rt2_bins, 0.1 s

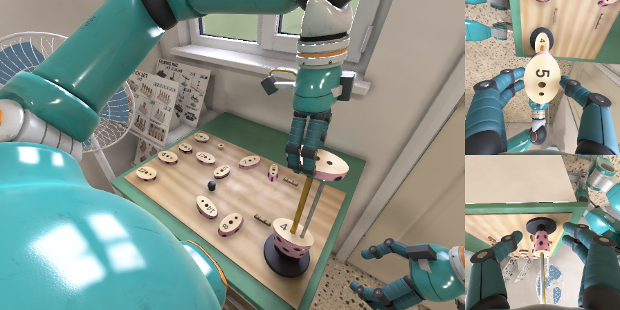R 428 -180 123, -10 55 -83, -98 -19 0, 64, tips 0 -41 145, 12 40 147, -12 40 147. L 406 -19 342, 4 -14 -99, 99 17 2, 52, tips 0 35 145, 12 -34 147, -12 -36 147. Base. Camera 118 -119 564, 55 55 -63, 71 -71 -1

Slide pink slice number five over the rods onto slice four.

0 128 128 128 128 128 128 124 128 128 128 128 128 128 128 128 128 128 128 122 128 128 128 178 128 128 128 128 128 128 128 128 128 128 128 128
